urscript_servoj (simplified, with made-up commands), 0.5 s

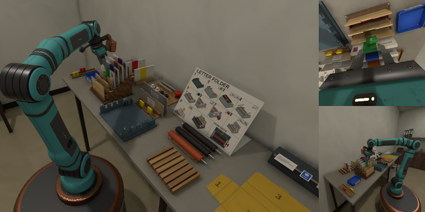R joints -39 -17 111 -10 77 45, 437 259 214, 24 -2 -97, 8 100 0, 48. Camera -162 -809 802, 58 56 -59, 72 -69 6
servoj([-0.6824, -0.3025, 1.9357, -0.1678, 1.3358, 0.7904])
rq_move(144)

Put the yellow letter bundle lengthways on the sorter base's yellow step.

servoj([-0.5023, -0.1327, 1.7126, -0.0840, 1.4361, 0.6176])
